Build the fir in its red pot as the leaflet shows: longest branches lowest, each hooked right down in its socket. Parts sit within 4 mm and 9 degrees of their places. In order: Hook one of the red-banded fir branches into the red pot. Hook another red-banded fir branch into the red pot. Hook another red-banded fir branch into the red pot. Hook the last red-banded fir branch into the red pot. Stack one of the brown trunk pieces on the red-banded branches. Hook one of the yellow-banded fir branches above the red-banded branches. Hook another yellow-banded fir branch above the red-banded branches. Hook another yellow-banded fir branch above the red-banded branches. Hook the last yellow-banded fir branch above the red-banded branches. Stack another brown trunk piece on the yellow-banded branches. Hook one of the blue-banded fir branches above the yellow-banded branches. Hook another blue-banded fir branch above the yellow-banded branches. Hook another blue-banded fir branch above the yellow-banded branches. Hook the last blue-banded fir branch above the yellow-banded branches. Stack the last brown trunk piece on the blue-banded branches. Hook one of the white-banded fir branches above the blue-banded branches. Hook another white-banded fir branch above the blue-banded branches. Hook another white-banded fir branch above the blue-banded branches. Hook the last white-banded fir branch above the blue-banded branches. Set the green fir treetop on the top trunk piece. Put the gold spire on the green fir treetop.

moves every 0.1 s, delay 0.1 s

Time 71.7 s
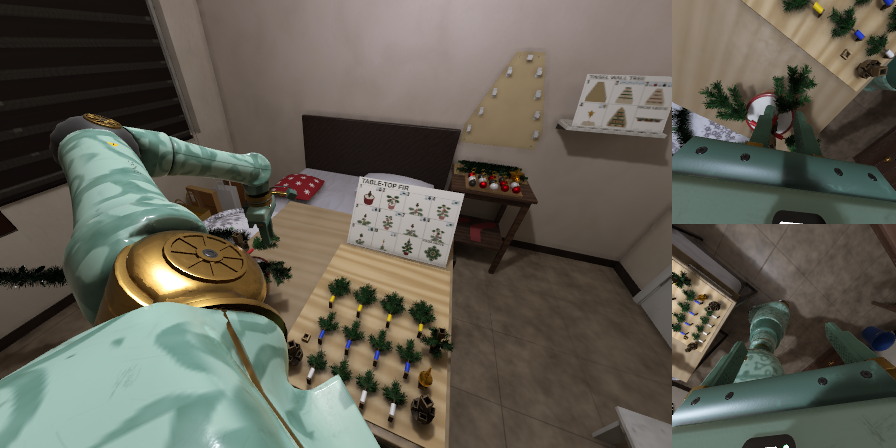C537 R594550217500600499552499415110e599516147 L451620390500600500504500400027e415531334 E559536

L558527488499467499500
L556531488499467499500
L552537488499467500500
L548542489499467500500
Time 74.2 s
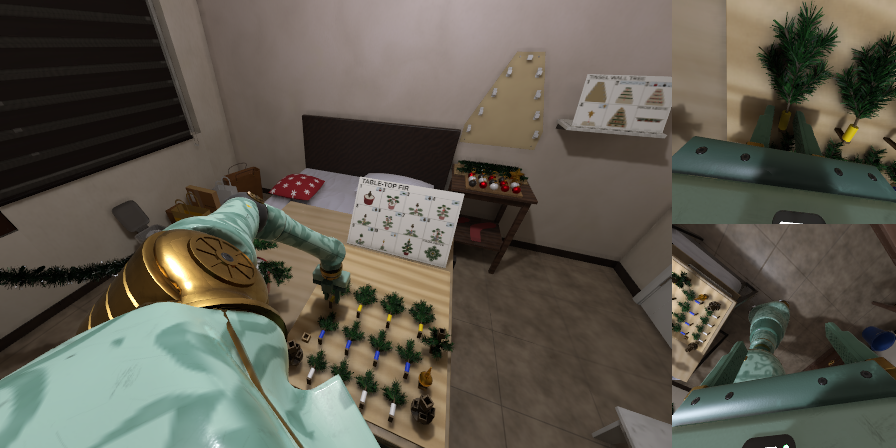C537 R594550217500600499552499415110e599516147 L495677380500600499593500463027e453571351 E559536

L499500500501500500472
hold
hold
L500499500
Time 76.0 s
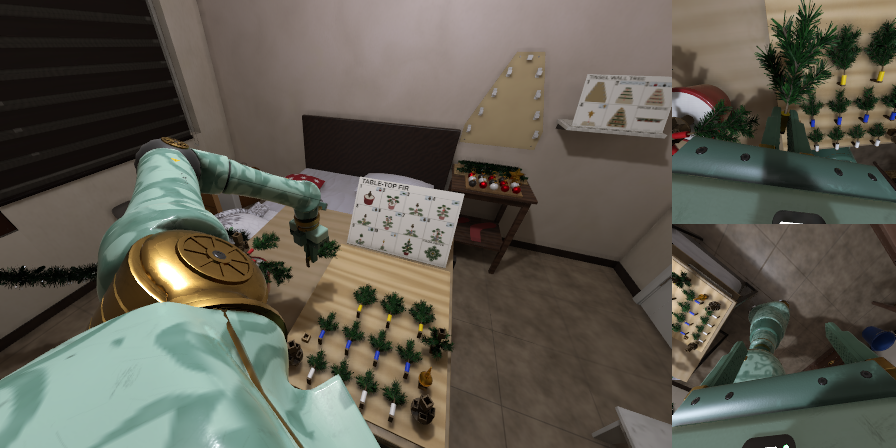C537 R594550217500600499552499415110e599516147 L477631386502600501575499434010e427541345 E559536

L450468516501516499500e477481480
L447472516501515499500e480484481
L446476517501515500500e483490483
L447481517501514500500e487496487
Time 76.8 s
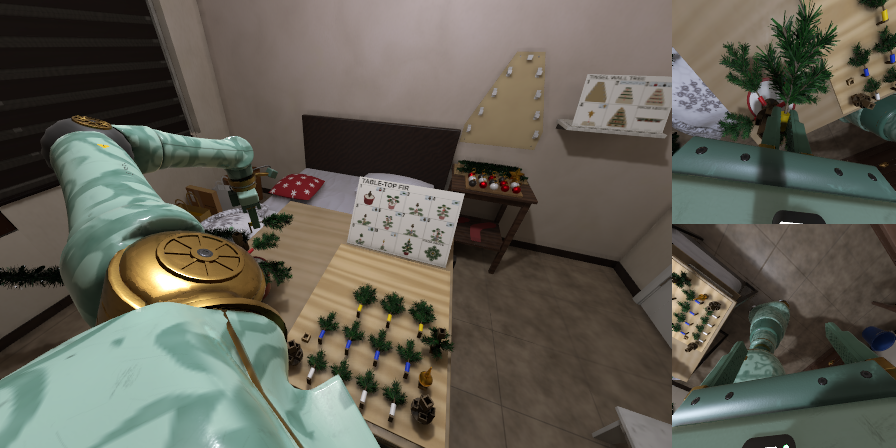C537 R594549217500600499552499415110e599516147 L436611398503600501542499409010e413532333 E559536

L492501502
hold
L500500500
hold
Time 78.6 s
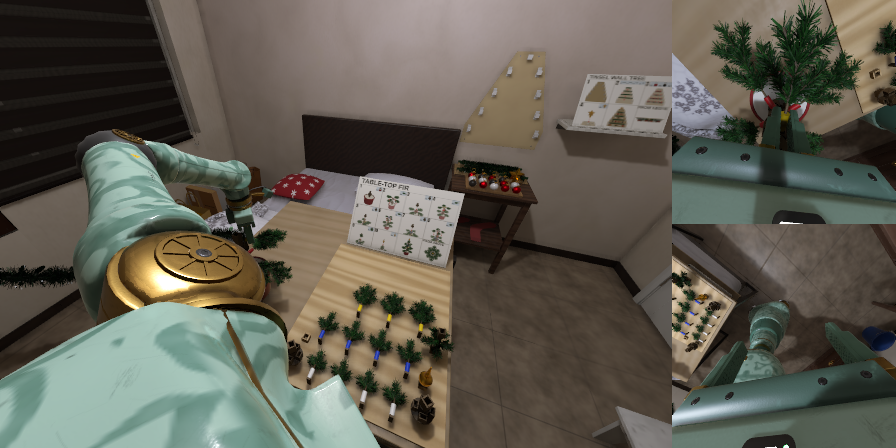C537 R594549217500600499552499415110e599516147 L430628399501600500540499408010e417537338 E559536

hold
L500501500500500500518
hold
hold
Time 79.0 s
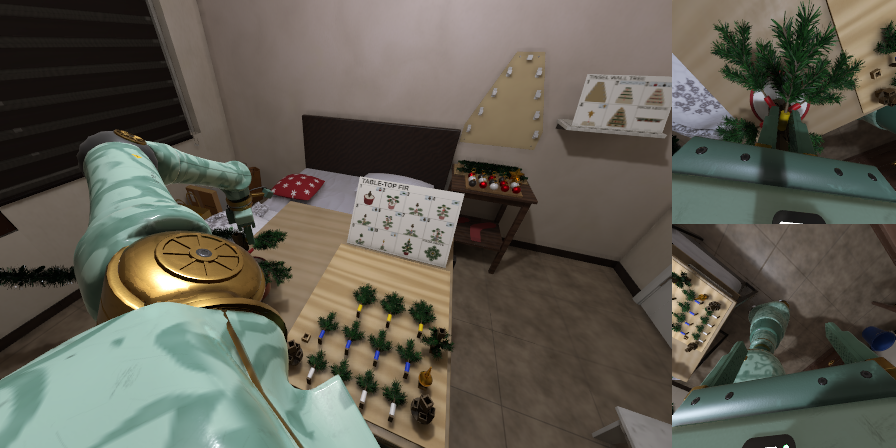C537 R594550217500600499552499415110e599516147 L430628399500600500540500408028e417537338 E559536

L500499499
hold
hold
L500498500
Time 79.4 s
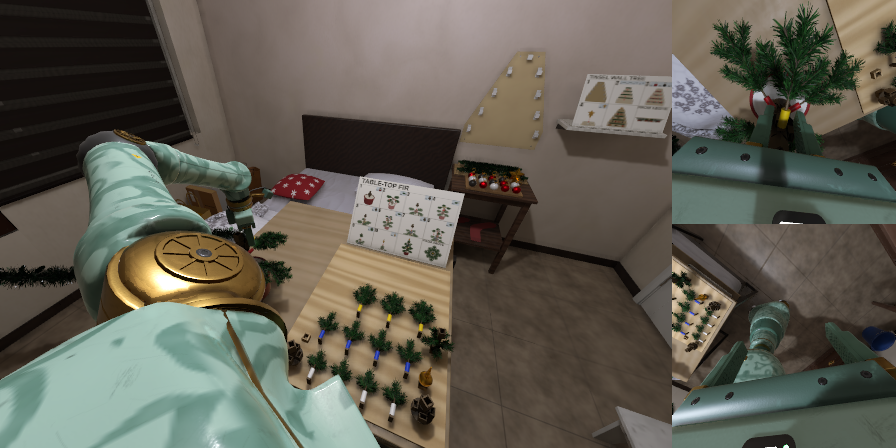C537 R594549217500600499552499415110e599516147 L430628399501600500540500408028e417537338 E559536

L500493500
L500485500
L500475499
L503467498500499500500
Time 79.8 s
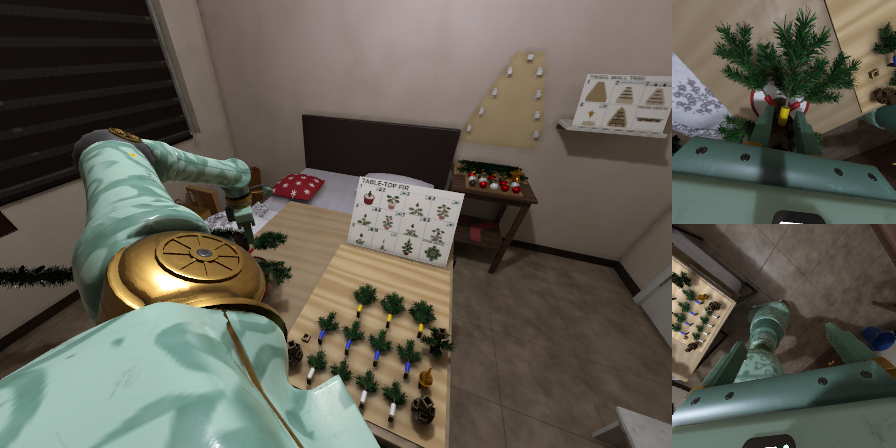C537 R594549217500600499552499415110e599516147 L430625399501600500540500408028e416536337 E559536

L514465495500496500500
L527468491499494500500e496490494
L541483486499491500500e500495499
L551501483499489500500
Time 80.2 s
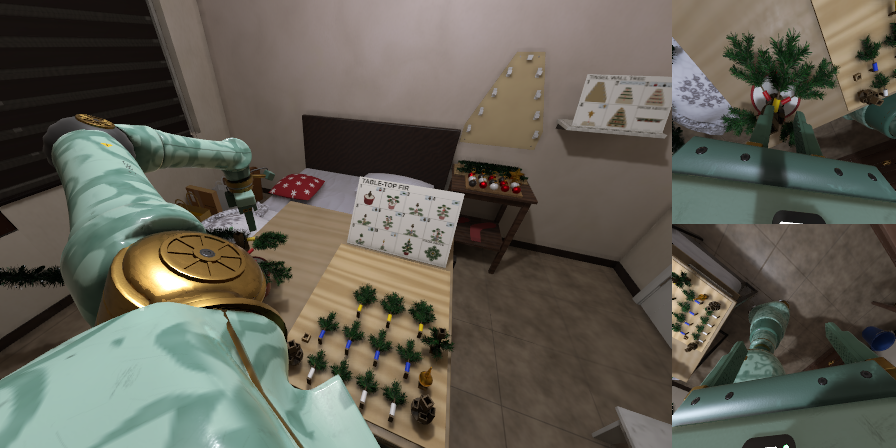C537 R594549217500600499552499415110e599516147 L436611397500600500545500410028e414531333 E559536

L555516482499488500500
L554524482499487499500
L552529483499487499500
L550531483500488500500
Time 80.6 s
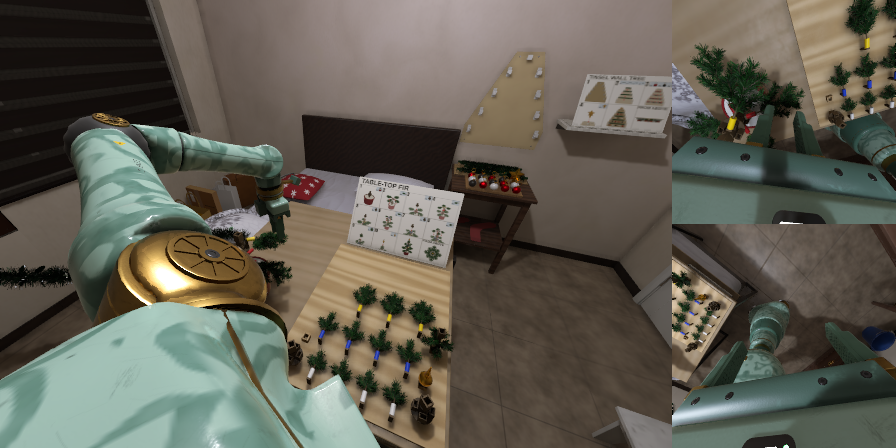C537 R594550217500600499552499415110e599516147 L458616390500600500560500420028e418532337 E559536

L549533483500488500500
L547535484500487499500
L546537484500487499500
L545537485500487500500
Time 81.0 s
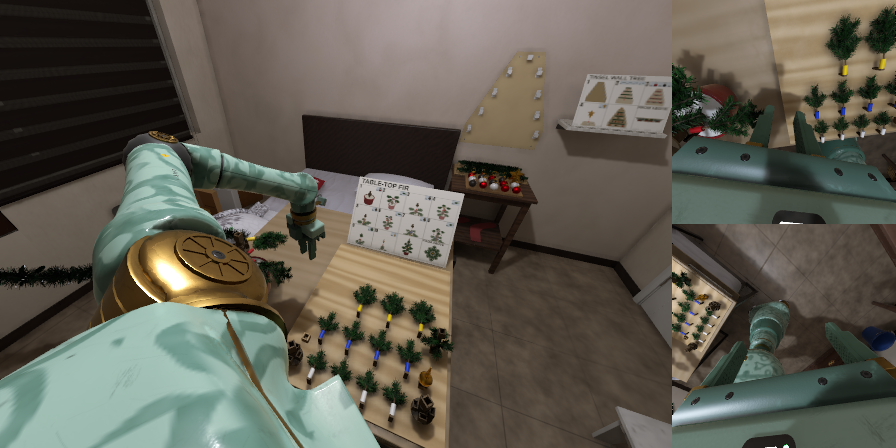C537 R594550217500600499552499415110e599516147 L479630384500600500574500432028e428541346 E559536

L545538485500487500500
L544539485500487500500
L543540486500488500500
L541539487500488500500e539531505
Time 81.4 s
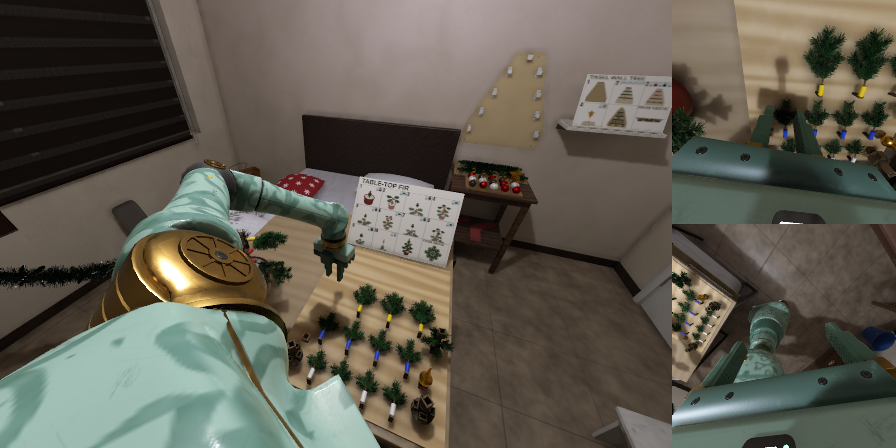C537 R594550217500600499552499415110e599516147 L499647377500600500585500448028e442556352 E559536

L535535488500490500500
L529530491501493499500
L518523494501496499500
L510514497
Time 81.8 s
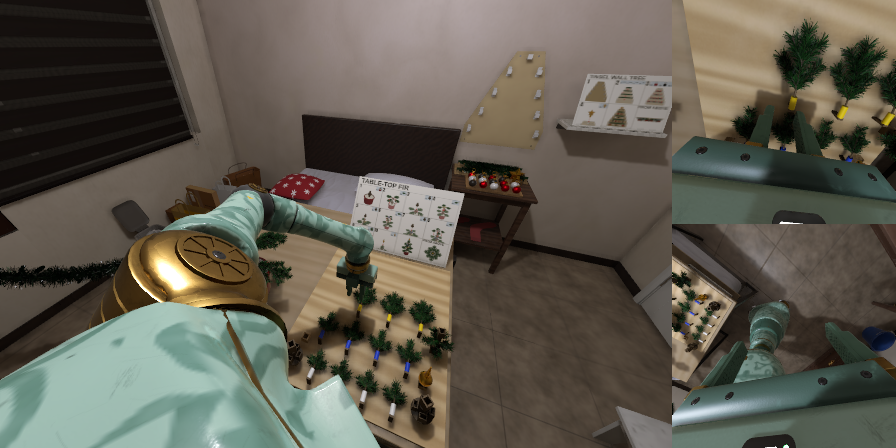C537 R594549217500600499552499415110e598516147 L514663372500600499592500461028e457568352 E559536

L503506499
hold
L500499500500500500500
L500499500
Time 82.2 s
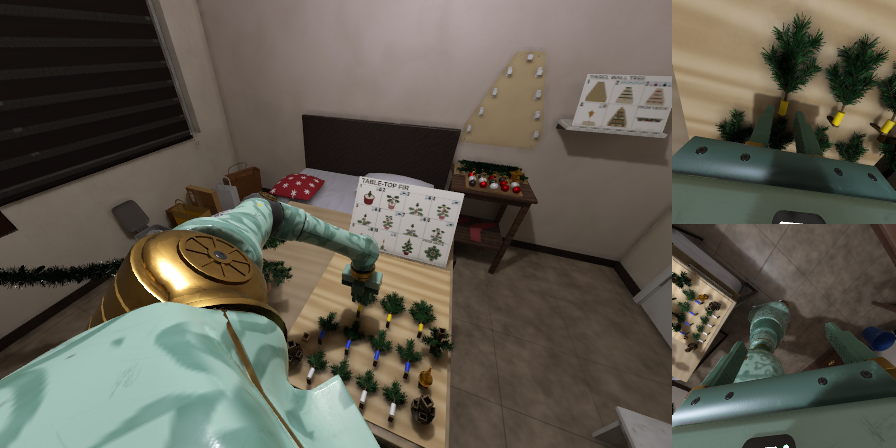C537 R594549217500600499552499415110e598516147 L517667371500600500592500462028e460571352 E559536

L500501500
L500506501
L500512501500499500500
L500516501
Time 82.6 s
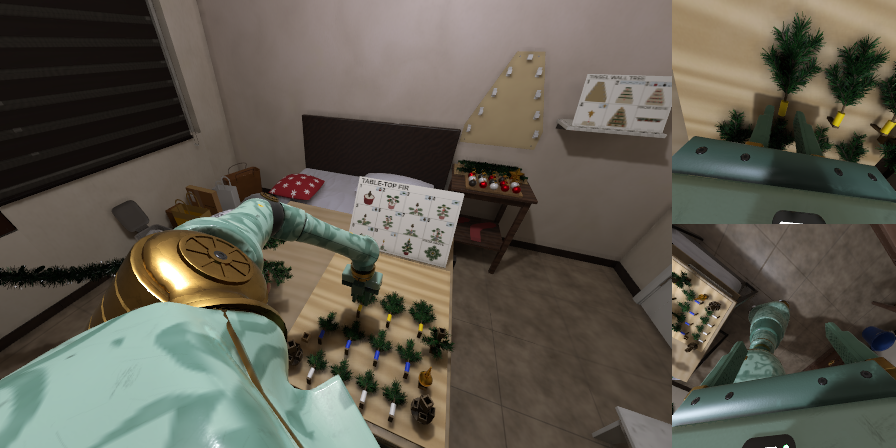C537 R594549217500600499552499415110e599516147 L517668371500600500593500462028e461572352 E559536

L499518500
L500516500
L499512500
hold
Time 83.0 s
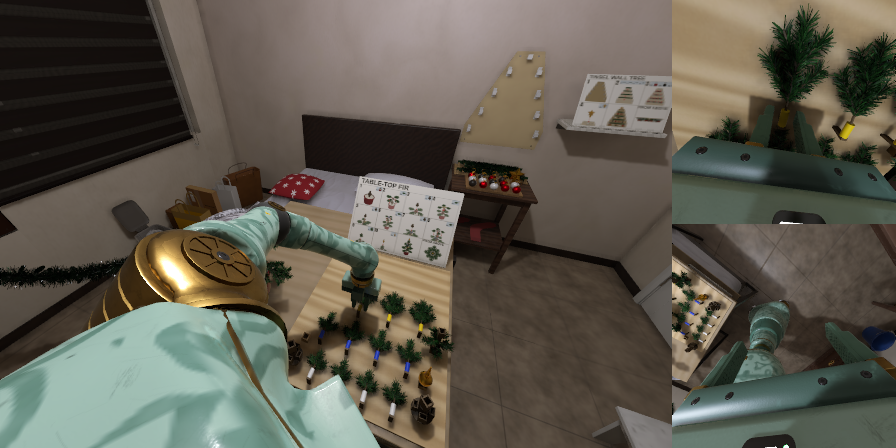C537 R594549217500600499552499415110e598516147 L517675372500600500593500463028e464576350 E559536

L499501500
hold
L500500500500500500472
hold
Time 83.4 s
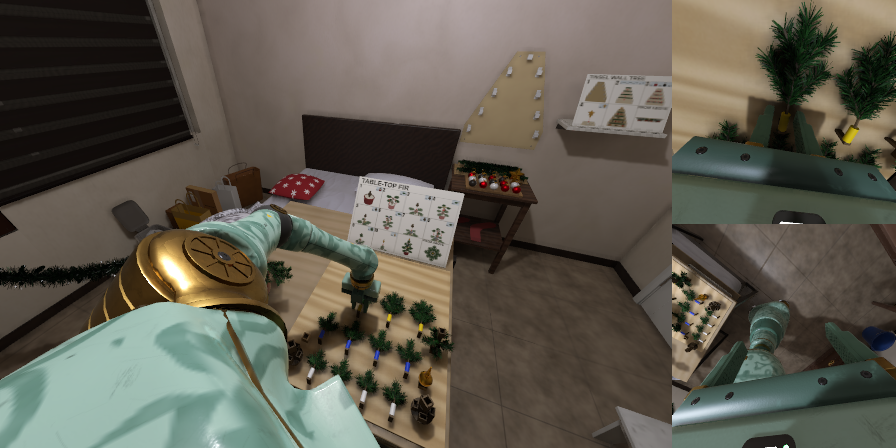C537 R594549217500600499552499415110e599516147 L517676372500600500593500463028e465577350 E559536

hold
hold
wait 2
L500491500
L500481500
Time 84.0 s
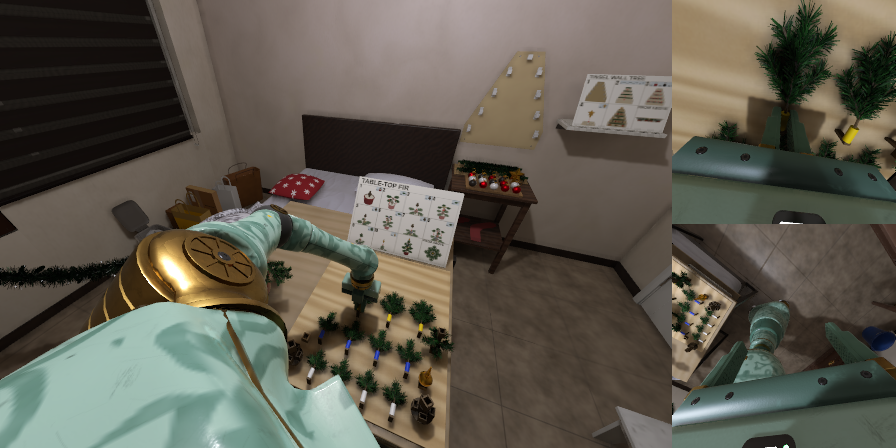C537 R594549217500600499552499415110e598516147 L517676371500600500593500463010e465577350 E559536

L498467501
L495456501
L491446502
L486442504
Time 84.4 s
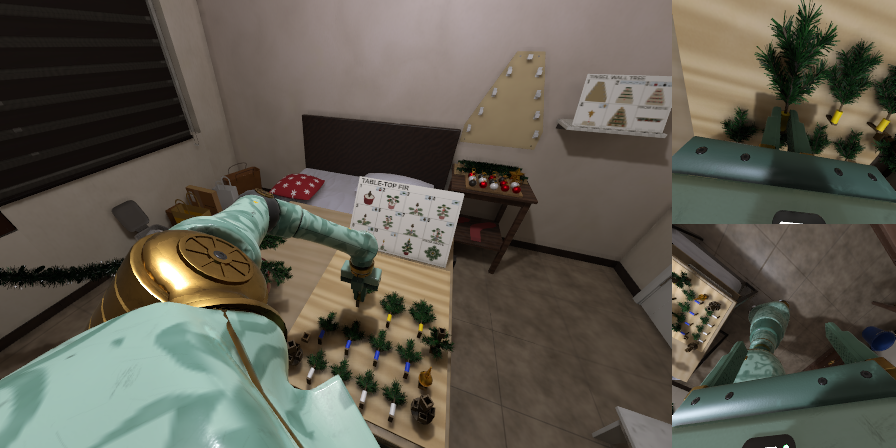C537 R594549217500600499552499415110e598516147 L516661372500600500593500463010e459569352 E559536

L479441507
L473444509
L467447511
L462451512
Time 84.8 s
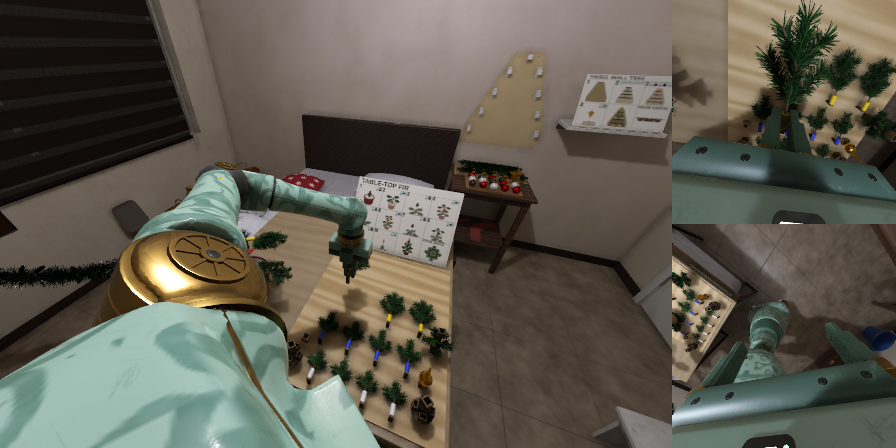C537 R594549217500600499552499415110e598516147 L507636375501600500593500463010e445556353 E559536

L457456514500496501500
L454460516500492501500
L450465517499487500500
L447470518499484500500
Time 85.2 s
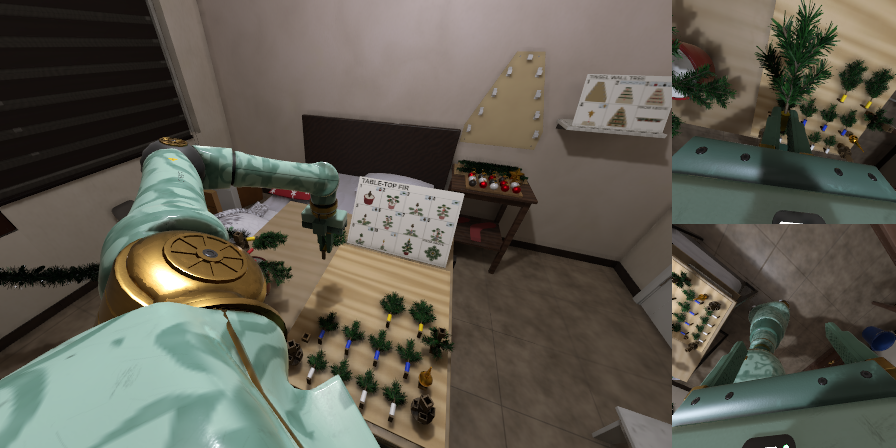C537 R594549217500600499552499415110e599516147 L488618381500600501596500470010e430543347 E559536

L445474519500483500500e474482480
L444478520500483500500e477485480
L443482520500483500500e481487482
L442486520500483501500e485490485
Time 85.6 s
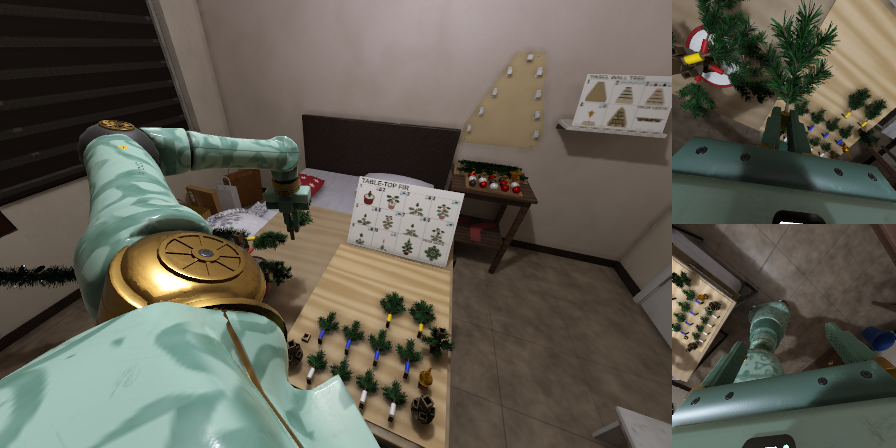C537 R594549217500600499552499415110e599516147 L464607390501600500600499496010e418534338 E559536

L441490520501483501500
L441494521501483500500
L441499521500483500500
L443504520500483500500
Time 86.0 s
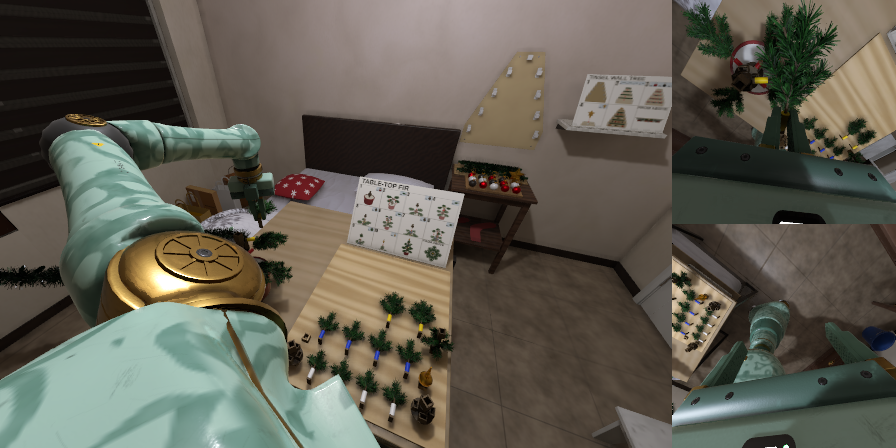C536 R594550217500600499552499415110e599516147 L439604398501600500598499521010e413531333 E559536

L450509518501486501500
L461513514501489501500
L476514509501494501500
L488512505501497501500
